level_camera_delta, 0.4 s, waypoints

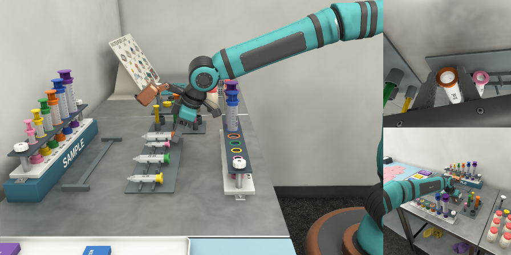R -65 400 974, -41 90 18, -5 18 -98, 35. Camera 430, -1 36 93, 100 4 0

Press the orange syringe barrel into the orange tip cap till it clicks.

R500482500500500500490
